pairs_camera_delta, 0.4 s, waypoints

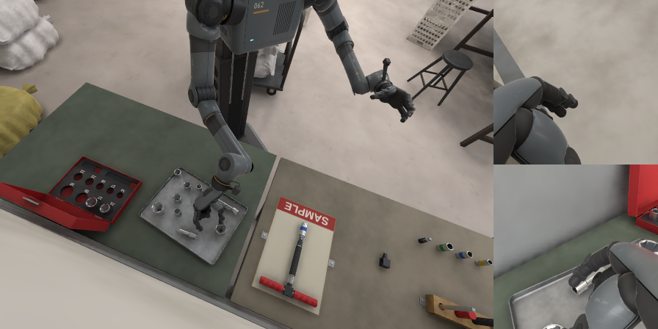R -125 200 765, 11 89 44, -97 19 -14, 35, tips 17 11 124, 27 81 125, 6 44 75, -13 41 67. L 491 -207 762, -67 50 -55, -74 -53 42, 96, tips 17 13 122, 29 -106 124, 6 -107 125, -18 -107 121. Base. Camera 854, 11 -48 -87

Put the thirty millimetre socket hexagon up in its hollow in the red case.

R: position x=+32 y=+12 z=+9 rotation rx=-0.2 ry=-0.7 rz=-0.6 grip=+1 thumb thumb_x=+0 thumb_y=+0 thumb_z=+0 index index_x=+0 index_y=+0 index_z=+0 middle middle_x=+0 middle_y=+0 middle_z=+0 ring ring_x=+0 ring_y=+0 ring_z=+0 | L: position x=+0 y=+0 z=+0 | base forward=+0 left=+0 turn_left=+0.0
